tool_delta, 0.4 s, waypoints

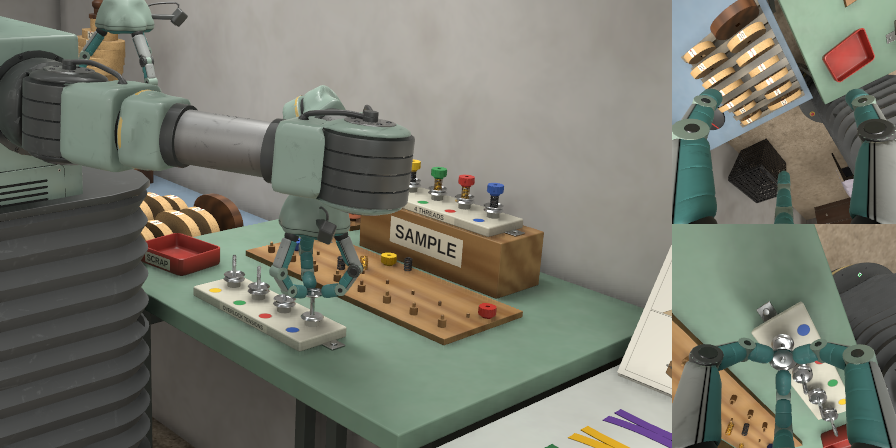R -12 499 1273, 0 100 -1, -95 1 32, 24, tips 0 -21 132, 17 9 132, -18 9 132. L -344 299 1701, 0 100 0, 67 0 -75, 142, tips 0 82 147, 71 -41 147, -71 -41 147. Base. Camera 559, 1 30 95, 100 -4 0

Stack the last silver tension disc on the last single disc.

R499500512506510500485t500506497i494494496m508494495 L500499500500500500500 B500500500
